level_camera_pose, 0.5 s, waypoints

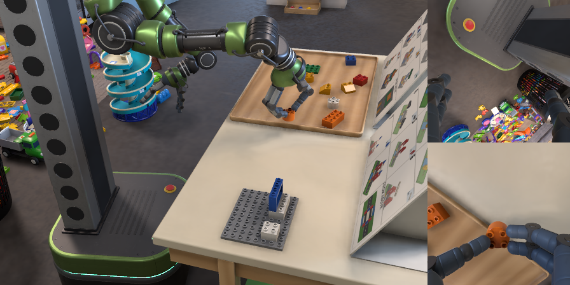R 150 664 1110, 2 100 1, -91 2 -42, 19, tips 0 -19 129, 12 17 131, -12 18 131. L -244 886 1593, -50 86 -3, -80 -48 -37, 126, tips 0 75 145, 12 -74 147, -12 -74 147. Base. Camera 1478, -3 56 83, 100 6 0
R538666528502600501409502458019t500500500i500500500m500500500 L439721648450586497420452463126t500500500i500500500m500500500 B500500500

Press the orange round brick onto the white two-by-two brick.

R529660487503600500400503491005t500509495i500492496m500494497
